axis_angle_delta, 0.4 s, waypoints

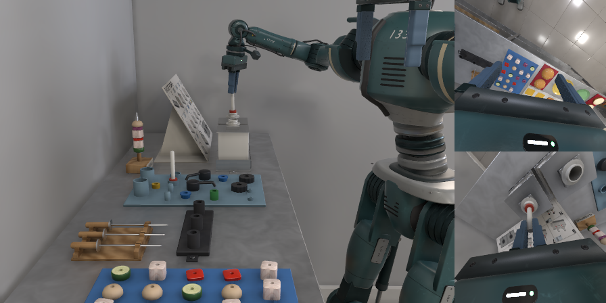R 308 -595 1114, 8 -6 -99, 65 76 1, 11. L 351 348 1294, 0 0 -100, 0 100 0, 110. Base. Camera 763 942 1341, -26 -93 -27, -96 27 0

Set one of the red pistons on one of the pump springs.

right position: -0.1 0.2 -0.4; rotation: -0.75 -0.66 -0.01 0.5; gripper: 0.8
left position: 0.0 -0.1 0.0
base: 0.0 0.0 0.0
